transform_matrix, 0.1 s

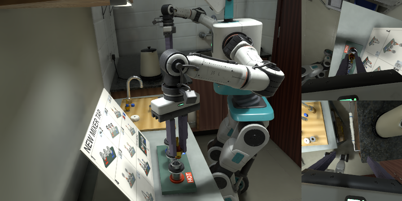R 400 -240 1070, 0 0 -100, 0 -100 0, 128. L 262 685 968, 0 -1 -100, 77 64 0, 23. Base. Camera 188 1274 1367, 22 -90 -37, -98 -20 -9
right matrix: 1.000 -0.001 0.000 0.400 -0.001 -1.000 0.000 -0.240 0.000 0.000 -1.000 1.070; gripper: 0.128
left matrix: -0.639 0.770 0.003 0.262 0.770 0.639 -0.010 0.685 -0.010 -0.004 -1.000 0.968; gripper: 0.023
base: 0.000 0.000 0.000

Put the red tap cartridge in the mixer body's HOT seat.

right matrix: 1.000 -0.001 0.000 0.400 -0.001 -1.000 0.000 -0.241 0.000 0.000 -1.000 1.070
left matrix: -0.672 0.741 0.002 0.262 0.741 0.672 0.002 0.691 0.000 0.003 -1.000 0.965; gripper: 0.016
